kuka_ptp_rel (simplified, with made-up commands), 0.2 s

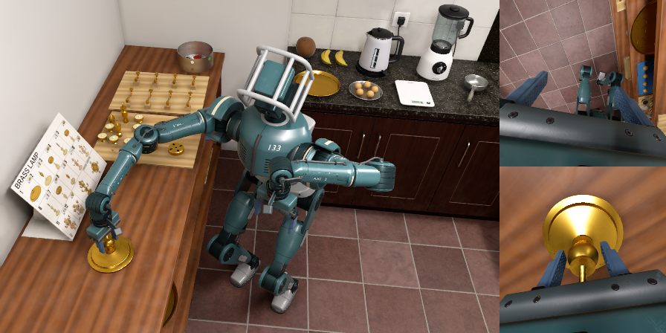R joints 95 26 -110 44 -74 81 -81, 627 -284 66, 0 0 -100, 99 12 0, 57. L joints 147 47 -119 105 129 -97 50, 381 228 323, 0 0 -100, 0 -100 0, 110. Torso joints 304. Base. Camera 1208 657 1407, -62 -39 -68, -57 82 4

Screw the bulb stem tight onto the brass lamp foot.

R: PTP_REL {A1 -0.53, A2 0.23, A3 1.68, A4 0.03, A5 -1.45, A6 0.64, A7 -23.75}
L: PTP_REL {A1 0.02, A2 -0.06, A3 0.02, A4 -0.02, A5 0.03, A6 -0.02, A7 0.03}
